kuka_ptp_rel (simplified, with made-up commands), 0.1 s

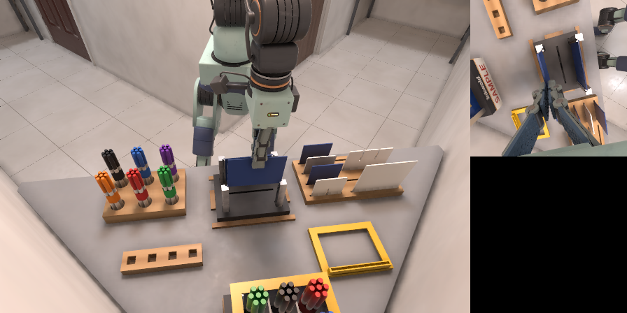R joints -5 24 13 102 -9 56 -83, 496 115 204, 1 -4 -100, -97 -25 0, 2. Torso joints 362. Base. Camera 887 119 625, -68 -9 -73, -13 99 0

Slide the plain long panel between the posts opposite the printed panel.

PTP_REL {A1 0.00, A2 0.09, A3 -0.02, A4 0.05, A5 -0.03, A6 -0.14, A7 0.02}
GRIP(0.0)
